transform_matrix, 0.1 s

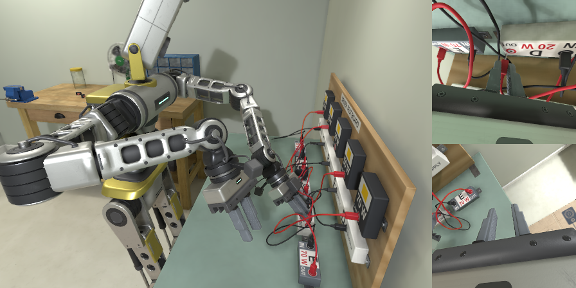R 453 -379 1083, 44 -17 -88, -36 -93 0, 27. L 590 -119 923, 66 -31 -68, 42 91 0, 12. Base. Camera 491 -785 1474, -22 87 -44, 97 24 -3
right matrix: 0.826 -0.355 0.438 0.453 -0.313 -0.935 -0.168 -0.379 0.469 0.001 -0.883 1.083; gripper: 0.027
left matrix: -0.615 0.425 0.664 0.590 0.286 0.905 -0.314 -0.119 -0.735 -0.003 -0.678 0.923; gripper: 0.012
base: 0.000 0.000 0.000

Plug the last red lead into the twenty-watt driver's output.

right matrix: 0.826 -0.356 0.438 0.453 -0.314 -0.935 -0.168 -0.380 0.469 0.001 -0.883 1.083
left matrix: -0.615 0.424 0.665 0.595 0.286 0.906 -0.313 -0.113 -0.735 -0.002 -0.678 0.925; gripper: 0.000
